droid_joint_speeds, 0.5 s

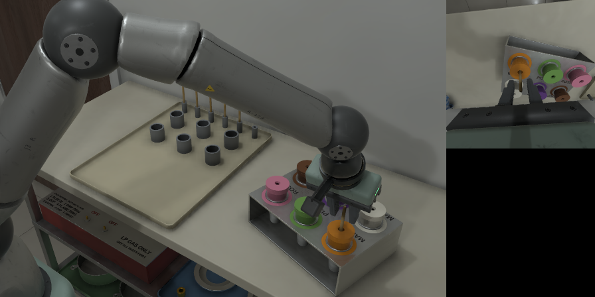R joints 49 31 -3 90 23 48 -65, 470 -432 158, 34 0 -94, 0 100 0, 25. Torso joints 506. Base. Camera -154 -628 735, 66 49 -57, 58 -81 -2

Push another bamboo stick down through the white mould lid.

[-0.09, -0.15, -0.04, -0.15, -0.09, 0.26, 0.20, 0.77, 0.000, 0.000, 0.000, 0.000]
